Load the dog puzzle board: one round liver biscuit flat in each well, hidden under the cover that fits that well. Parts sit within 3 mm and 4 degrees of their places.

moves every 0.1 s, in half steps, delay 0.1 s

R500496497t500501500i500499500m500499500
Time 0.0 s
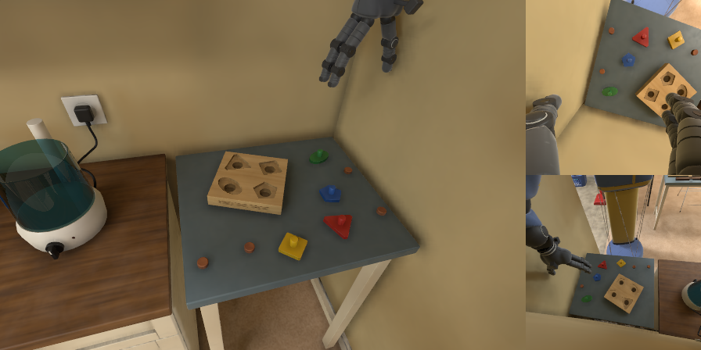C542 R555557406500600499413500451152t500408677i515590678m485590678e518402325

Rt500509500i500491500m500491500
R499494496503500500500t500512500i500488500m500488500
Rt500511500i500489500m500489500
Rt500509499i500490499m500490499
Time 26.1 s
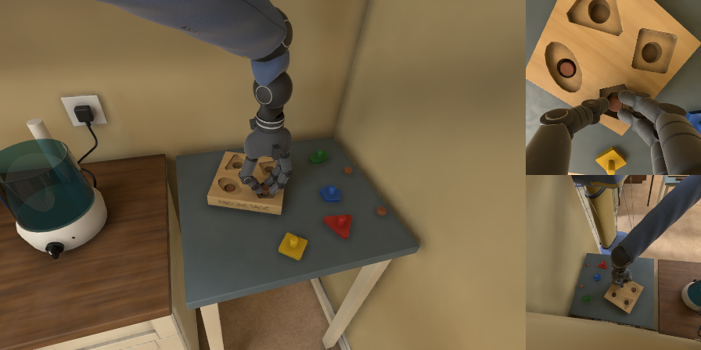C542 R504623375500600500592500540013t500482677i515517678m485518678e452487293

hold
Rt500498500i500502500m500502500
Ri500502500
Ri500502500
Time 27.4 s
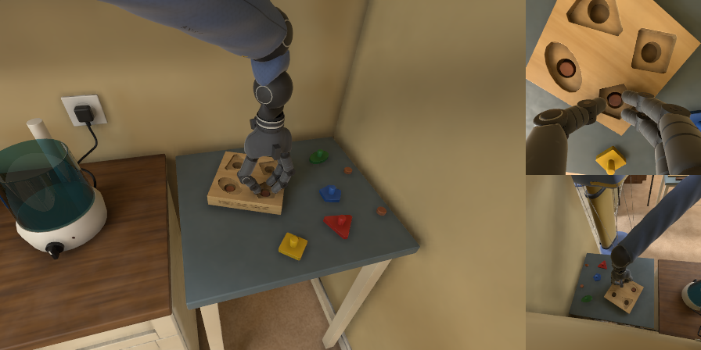C542 R503623375500600500592500540026t500475676i515524678m485525678e452487292

R525476509500484500500t500496500m500502500
R549476523500470500500t500501500
R572480534500466500500t500502500e520518560
R588488541500464500500e528522577
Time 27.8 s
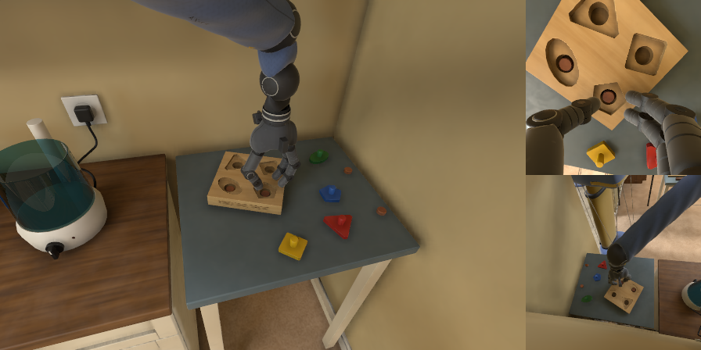C542 R508619377500600500587500550036t500469677i515527678m485528678e453487296

R592494543500464500500e535520588
R592498543500464500500e540496599
R593498542500464500500e543498596
R593500542500464500500e546518588
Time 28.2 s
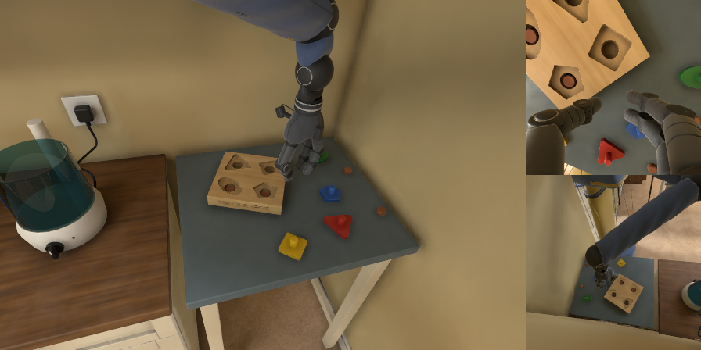C542 R527618387500600500570500571035t500471677i515528678m485528678e459489314

R590504541500464500500e548530581
R592506543501464499500e556500593
R592510543501464499500e559500590
R589512540500464500500
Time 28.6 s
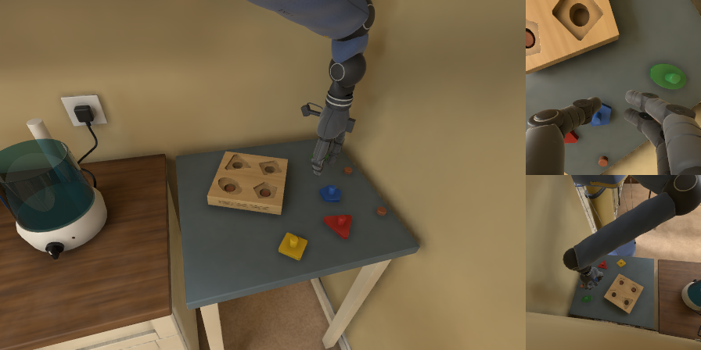C542 R548620398500600500546500589035t500471677i515528678m485528678e473490338

R584516537500464500500
R572520534500464500500
R553522522501468499500
R534520513503474500500
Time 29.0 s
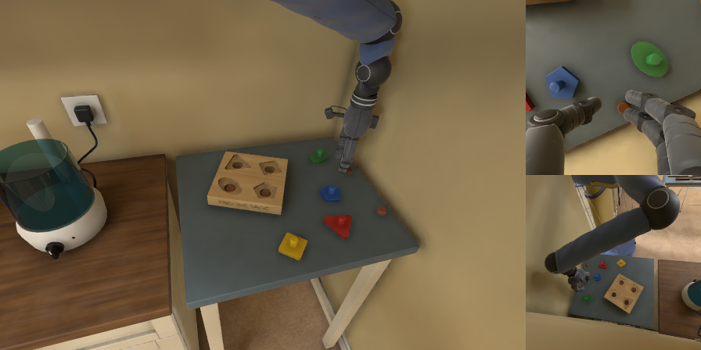C542 R563623405500600499524501597035t500471677i515528678m485528678e482497347

R515512505501486501500
hold
hold
hold
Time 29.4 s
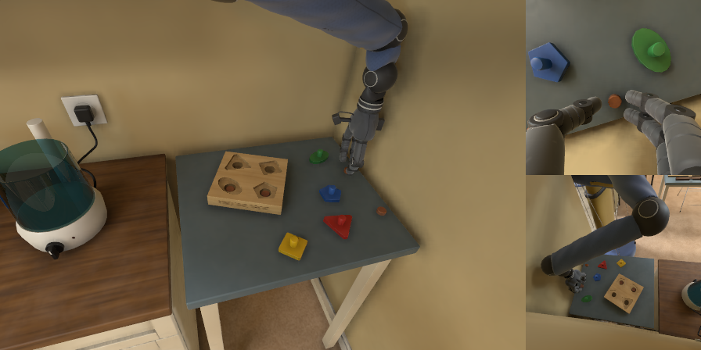C542 R567627407499600500512500599035t500471677i515528678m485528678e485501350

R501508499501500499500t500505500i500495500m500495500
R501520499
R501524499t500505500i500495500m500495500
R503518497t500505500i500495500m500494500
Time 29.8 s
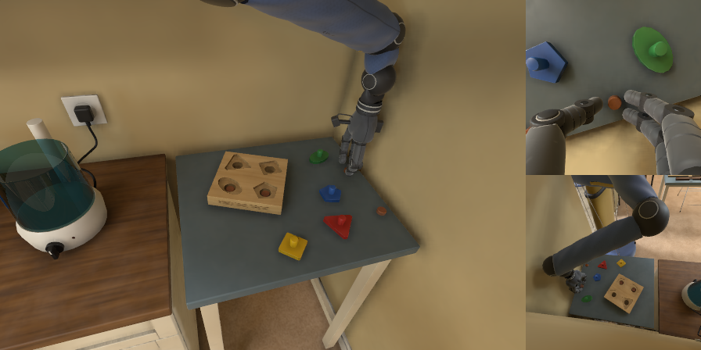C542 R567629407500600500512500599028t500474677i515525678m485525678e485503349

Rt500505500i500495500m500495500
R501500499t500505500i500495500m500495500
Rt500505500i500495500m500494500
Rt500505500i500495500m500494500
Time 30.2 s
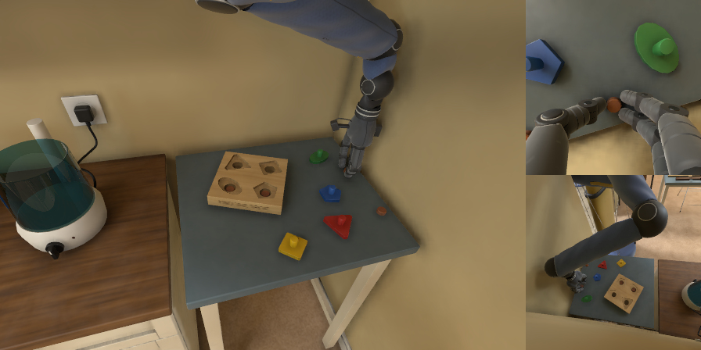C542 R568631407500600500512500599018t500479677i515519678m485519678e486504349

Rt500501500i500495500m500499500
Rt500500499i500495500m500500499
Ri500495500
Ri500495500
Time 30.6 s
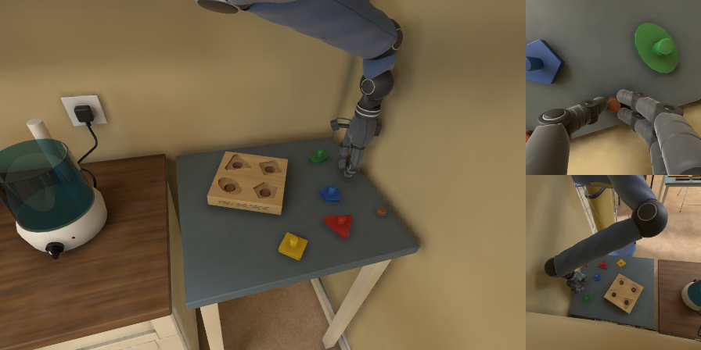C542 R568631407500600500512500599014t500479677i515513678m485518678e486504350

Rt500503499i500499499m500497499
Rt500506499i500498499m500495499
hold
R500498497i500498499m500497499
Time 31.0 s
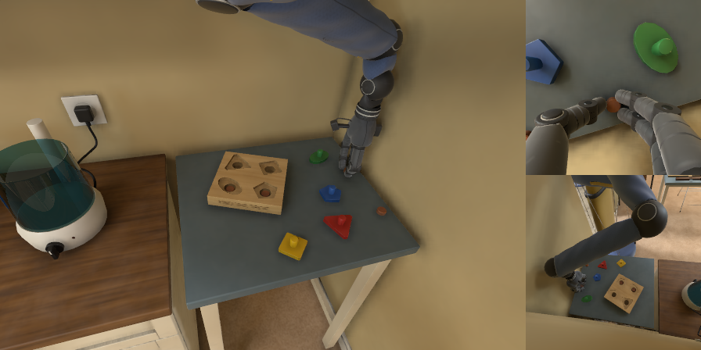C542 R568632407500600500512500599013t500479676i515512678m485517678e486504349

R501494499m500497499
R501484499
R497474497500502500500m500496499
R478466494500514500500
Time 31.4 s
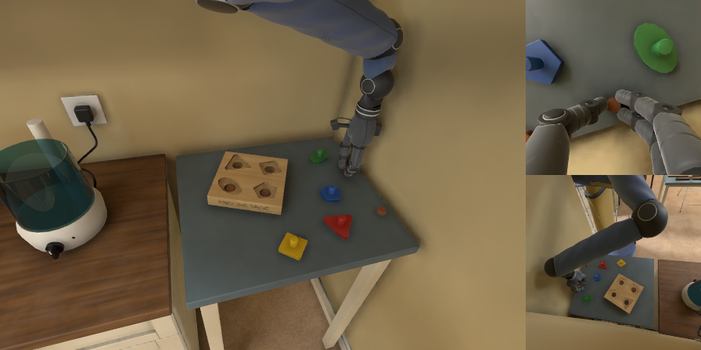C542 R568631408500600500512500599012t500480677i515512678m485517678e485504349

R455462490500530500500
R430462489500536500500e463450469
R411468487500538500500e456446459
R404474485500538500500
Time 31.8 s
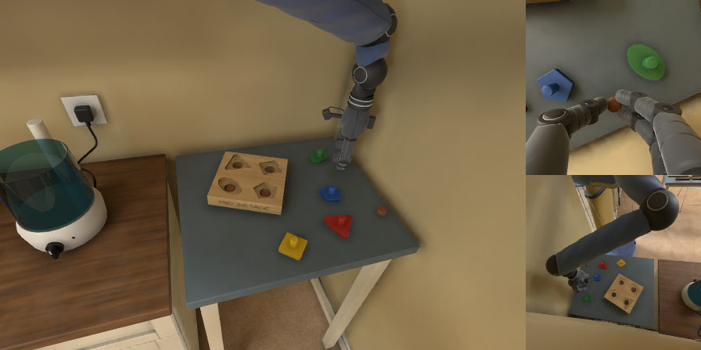C542 R558623406500600500529500596012t500480677i515512678m485517678e479495345

R404476485500538500500
R403478487500538500500
R403482487500536500500
R401486485500536500500
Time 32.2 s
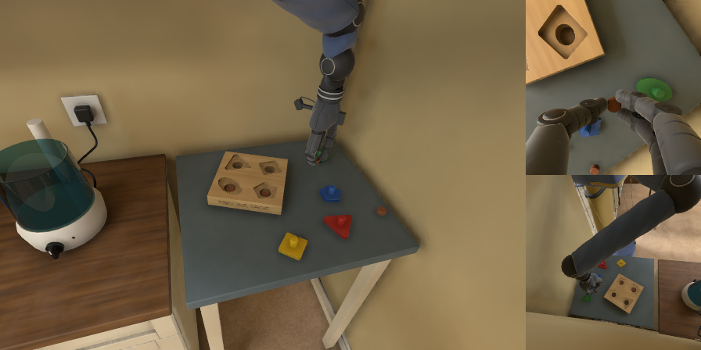C542 R537619403500600500555500583012t500480677i515512678m485517678e469485333

R404490485501538501500e476460462
R410496485501538501500
R421500489500536500500
R442510491500532500500
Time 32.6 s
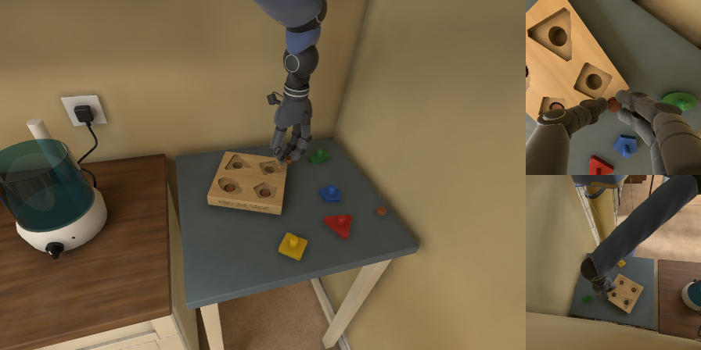C542 R515618400500600500578500563012t500480677i515512678m485517678e462475321

R463516493501526501500
R485512495501516501500
hold
hold
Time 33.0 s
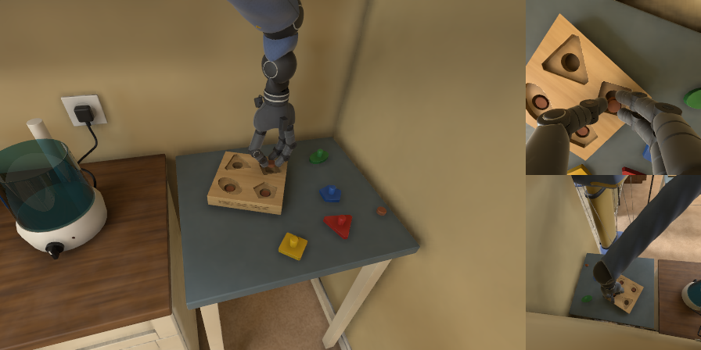C542 R507621399500600500587500549012t500480677i515512678m485517678e461474320

hold
R501500499
R500504500
R500508500
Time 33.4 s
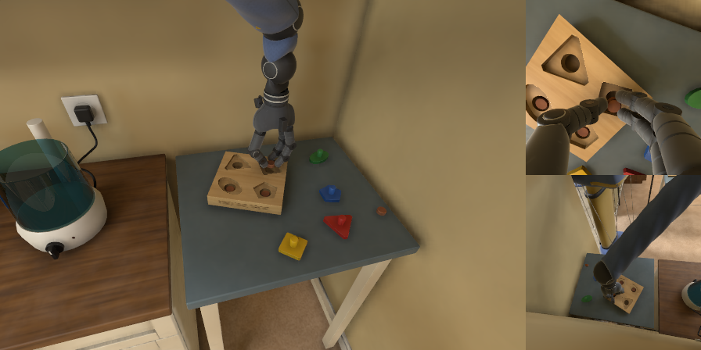C542 R507621399500600500587500549012t500480677i515512678m485517678e461475320

R501506499
R503504497
hold
hold
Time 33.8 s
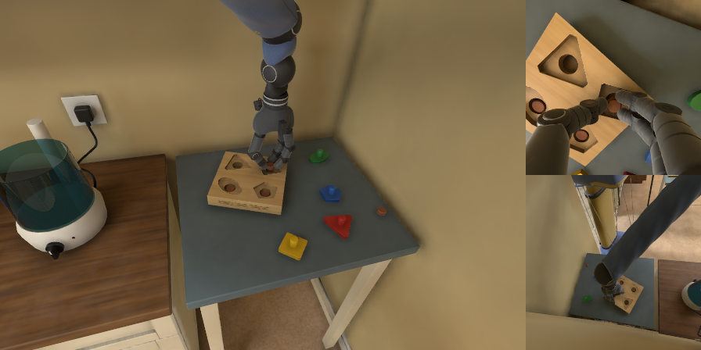C542 R507623399500600500587500549012t500480677i515512678m485517678e462476320

hold
Rt500498500i500502500m500502500
R501498499
hold
Rt500498500i500502500m500502500
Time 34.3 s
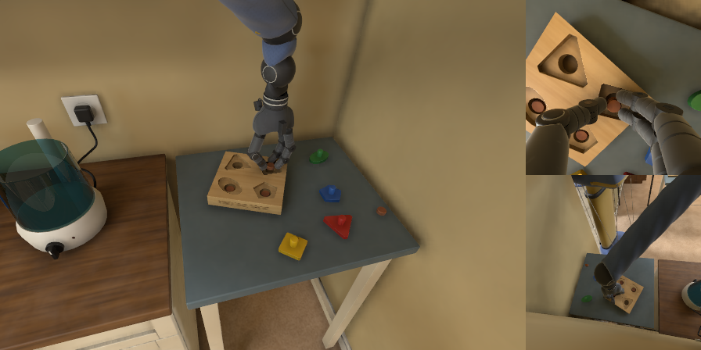C542 R507623400500600500587500549016t500478677i515514678m485519678e462476320

hold
Rt500498500i500502500m500502500
Ri500502500m500502500
Ri500502500m500502500
Rt500498500i500502500m500502500
Ri500502500
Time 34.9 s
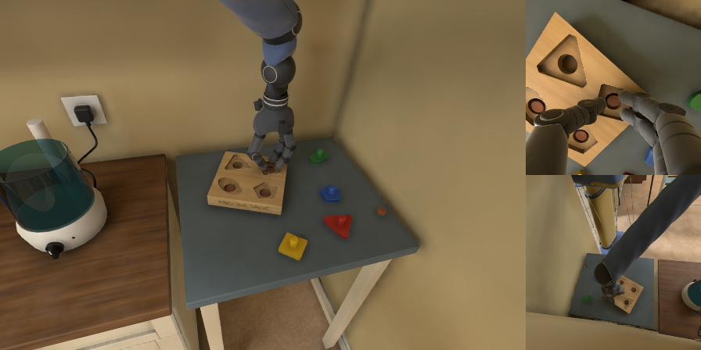C542 R507623400500600500587500549021t500477676i515518678m485523679e462476320

Rt500497500
Rt500497500
Rt500496501i500507500m500502500
R500488497t500486501i500515500m500511500
R504480496499502501500t500475500i500522500m500519499
R516476491499506501500t500468499i500525500m500524499
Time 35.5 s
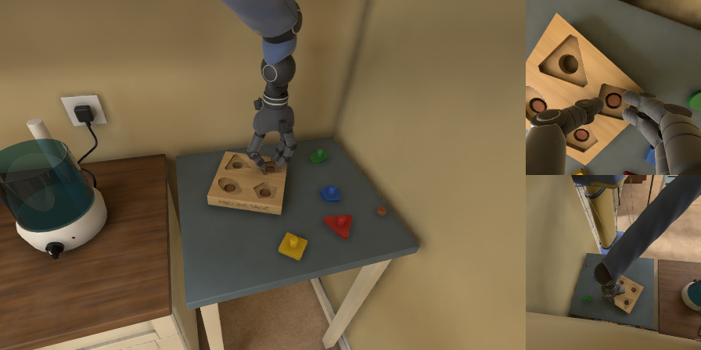C542 R507622399500600500587500549035t500470677i515527678m485528679e461476320

R530478486500510500500t500473500i500528500m500528500
R543482476500512500500t500477500i500528500m500527500
R552486471500512500500e507492513
R559490470500512500500t500493500
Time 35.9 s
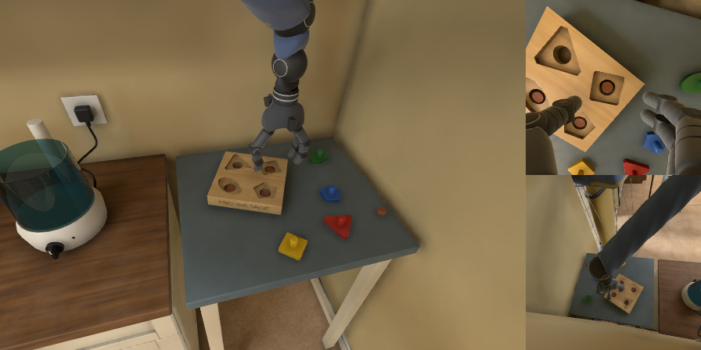C542 R515618395500600500591500542105t500435677i515562679m485562679e462472321

R559494470500512500500
R559498470499512499500
R556498469499512499500
R556498469500512500500
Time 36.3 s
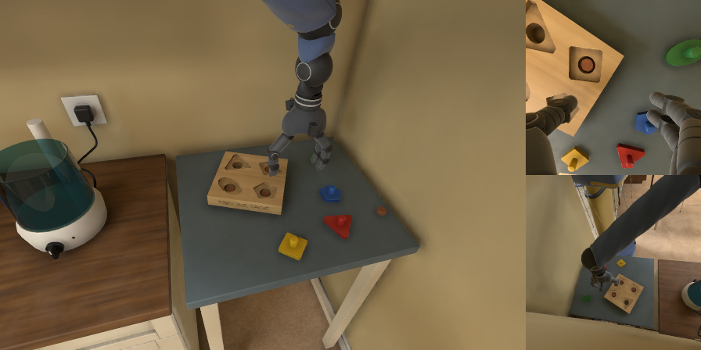C542 R526618390500600500594500534110t500433677i515565678m485565678e463472323

R558498468500512500500
R558500468500512500500
R558502468500512500500e516508529
R558502471500512500500
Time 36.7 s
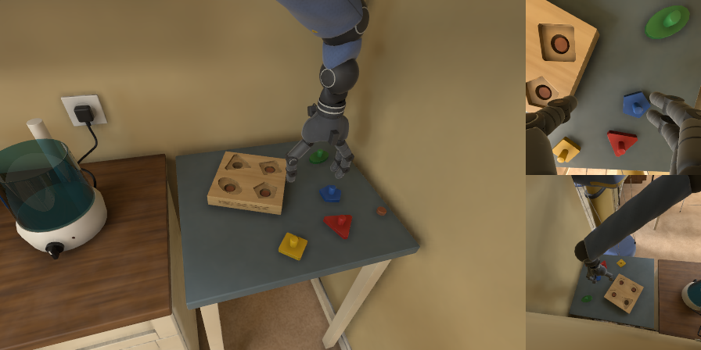C542 R540618383500600501597500525110t500433677i515565678m485565678e466474328

R559502470499512499500
R556504469499512499500
R558504468500512500500
R559506470500512500500
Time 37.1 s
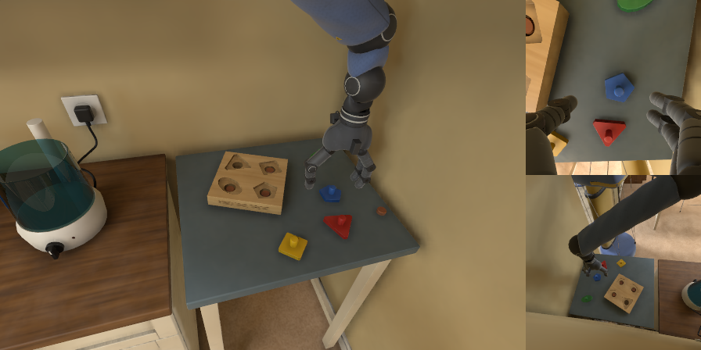C542 R552620377500600500599500516110t500433677i515565678m485565678e470476334

R558508471500512500500
R556510469500512500500
R556512469500512500500
R552514474500512500500
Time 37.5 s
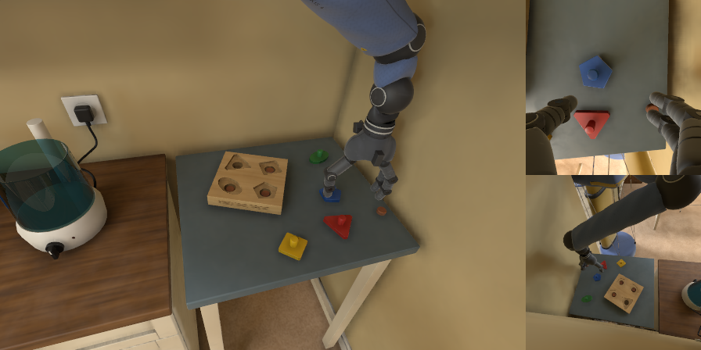C542 R562622372500600500600500508110t500433677i515565678m485565678e473480339

R543516476499510501500
R530516483500510500500
R517514489500508500500
R507508493500506500500
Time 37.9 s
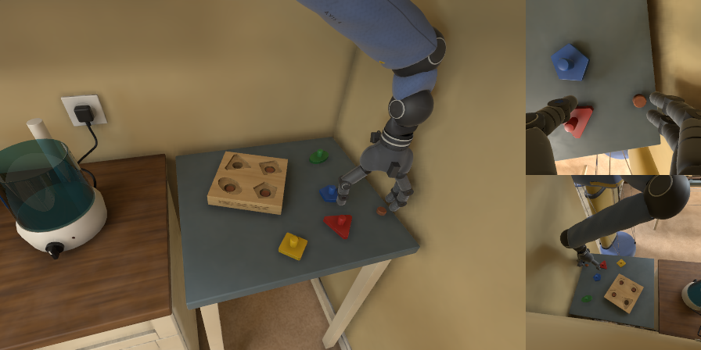C542 R570626368500600500600500500110t500433677i515566678m485565678e478485346

hold
hold
hold
R501504499
R501510501
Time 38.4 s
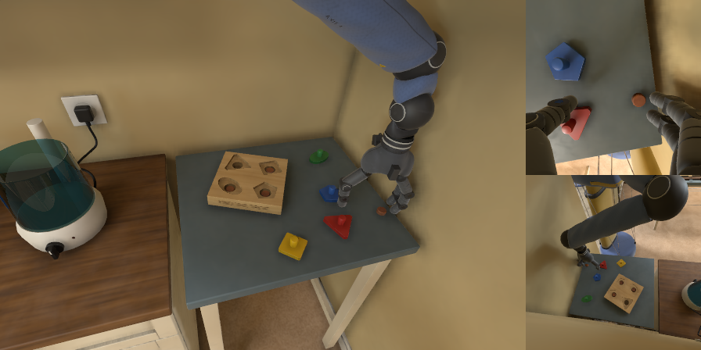C542 R570627368500600500600500499110t500433677i515566678m485565678e479486346

R503514500
R501514499
R500510497
hold
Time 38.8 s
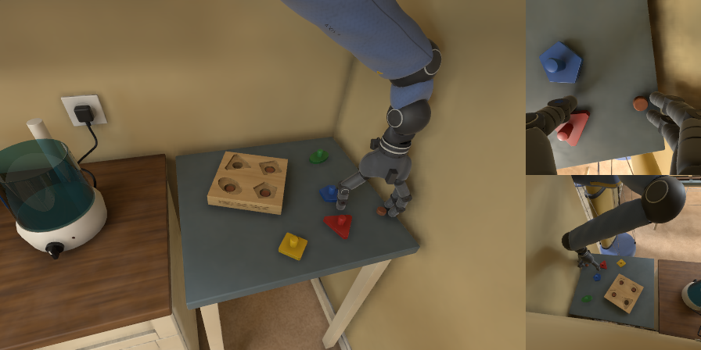C542 R570631368500600500600500499110t500433677i515566678m485565678e479488346

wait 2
R501498499t500507500i500496500m500495500
R501500499
Ri500496500m500495500
Rt500502500i500495500m500495500
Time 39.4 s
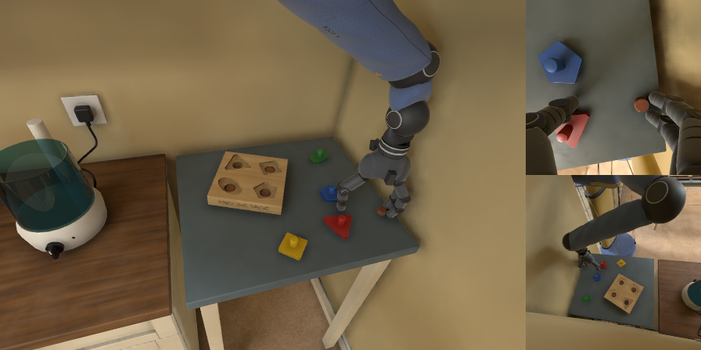C542 R570631368500600500600500499101t500439677i515563678m485562678e479489346

Rm500495500
Ri500495500m500495500
Rt500502500i500495500m500495500
Rt500503500i500495500m500495500
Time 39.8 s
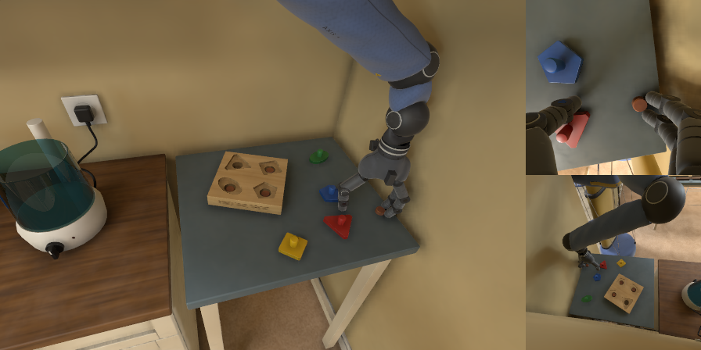C542 R570631368500600500600500499096t500439677i515559678m485557678e479489346

Rt500504500i500495500m500495500
Ri500495500m500495500
Rt500503500i500495500m500495500
Rt500503500i500495500m500495500
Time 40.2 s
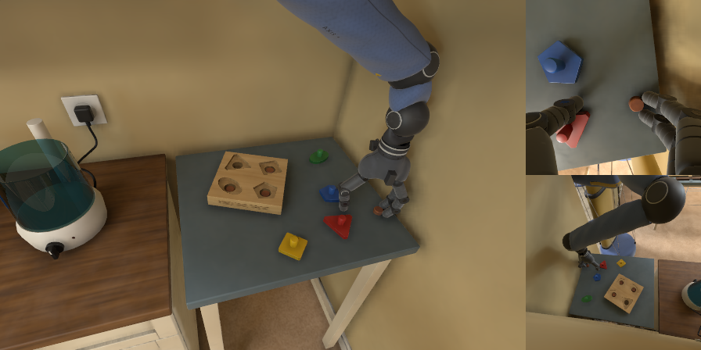C542 R570631368500600500600500499087t500443677i515553678m485552678e479489346

Rt500505500i500495500m500495500
Rt500505500i500495500m500495500
Rt500505500i500495500m500495500
Rt500505500i500495500m500495500
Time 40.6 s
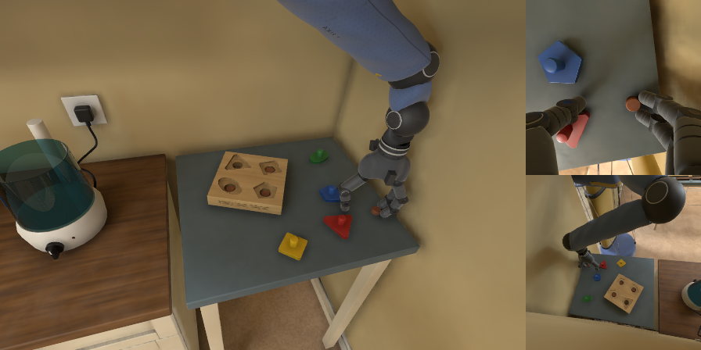C542 R570631368500600500600500499076t500448677i515547678m485546678e479489346

Rt500505500i500495500m500495500
Rt500505500i500495500m500495500
Rt500505500i500495500m500495500
Rt500505500i500495500m500495500
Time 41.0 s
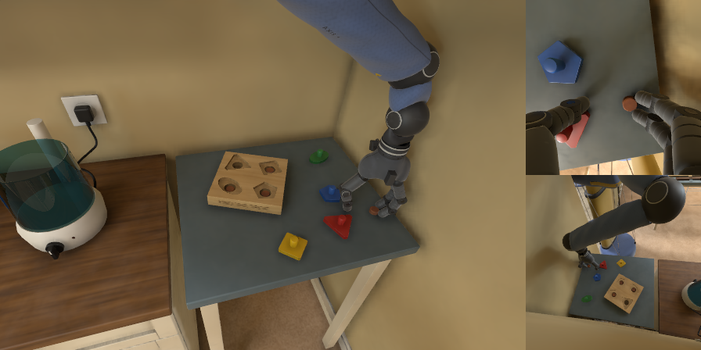C542 R570631368500600500600500499065t500454677i515541678m485540678e479489346

Rt500505500i500495500m500495500
Rt500505500i500495500m500495500
Rt500505500i500495500m500495500
Rt500505500i500494500m500495500
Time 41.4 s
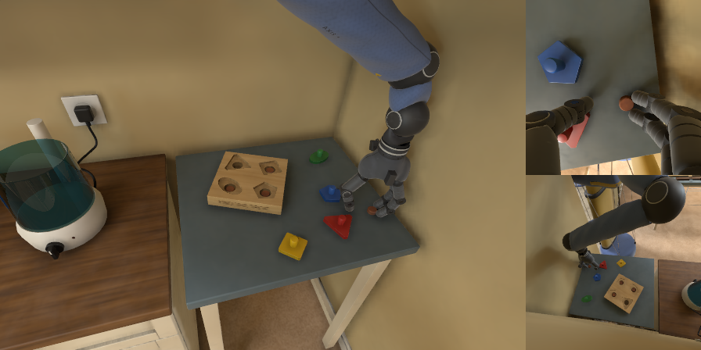C542 R570631368500600500600500499053t500459677i515536678m485535678e479489346

Rt500505500i500494500m500495500
Rt500505500i500494500m500495500
Rt500505500i500494500m500495500
R503498497t500505500i500494500m500495500
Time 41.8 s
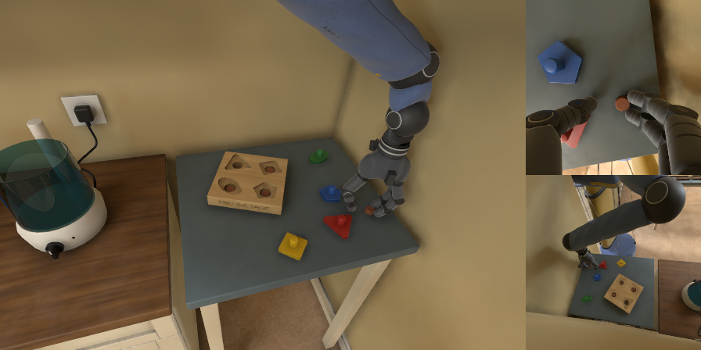C542 R570631368500600500600500499043t500465677i515530678m485530678e479489346

R503500497t500505500i500494500m500495500
R501504499t500505500i500494500m500495500
Rt500505500i500494500m500495500
Rt500505500i500495500m500495500
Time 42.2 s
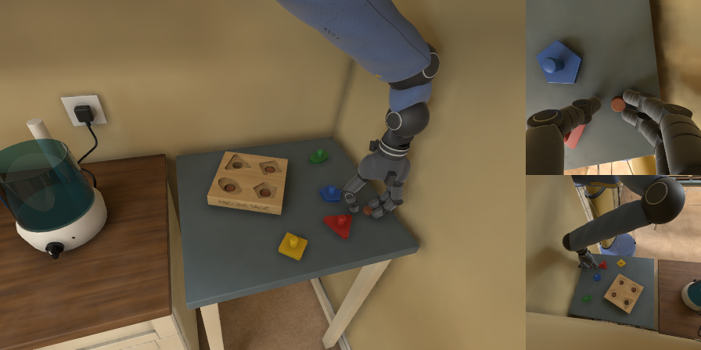C542 R570631368500600500600500499031t500470677i515523678m485524678e480489346

Rt500505500i500494500m500495500
Rt500505500i500494500m500495500
Rt500505500i500495500m500495500
Rt500505500i500495500m500495500
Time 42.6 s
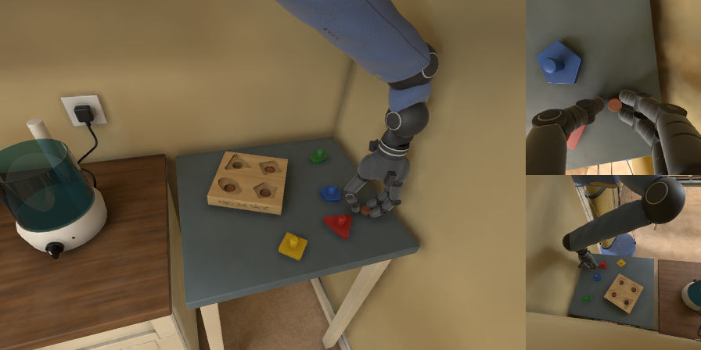C542 R570631368500600500600500499020t500475677i515517678m485519678e480489346

Rt500505500i500495500m500495500
Rt500501500i500494500m500495500
R503502497499500499500t500502499i500499499m500499499
R503502497t500505498i500497498m500497498e501500501
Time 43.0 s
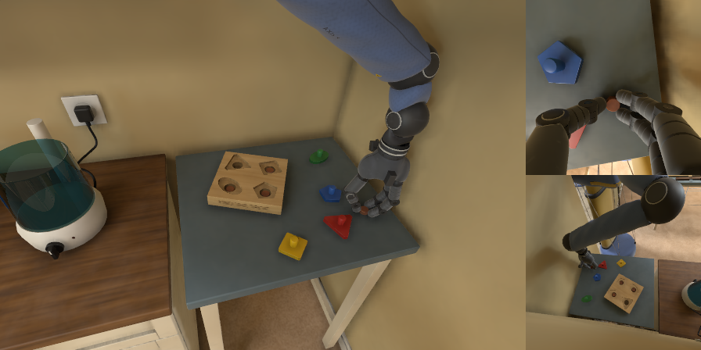C542 R570631368499600500600501499014t500478677i515513679m485515679e480489346

Rt500507498
Rt500506498
hold
hold
